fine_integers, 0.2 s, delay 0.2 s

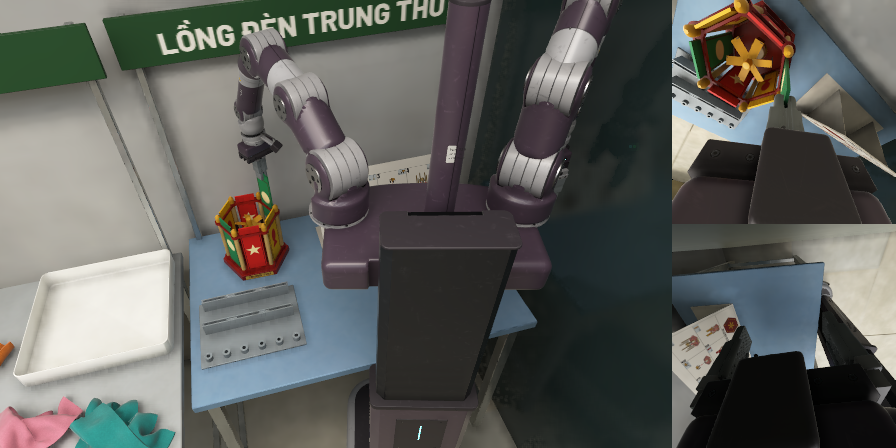R 260 -310 379, 0 0 -100, -93 -38 0, 94. L 434 447 290, -1 0 -100, 71 -71 -1, 3. Base. Camera -679 137 1140, 72 6 -69, 4 -100 -5
26044,-31012,37886,-26076,17493,8,9400,43390,44729,29036,-29022,-12015,198,282,0,0,0

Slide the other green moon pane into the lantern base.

26033,-30974,37893,-26078,17494,0,9400,43265,44766,21869,-29016,-12008,97,0,2,-11,1
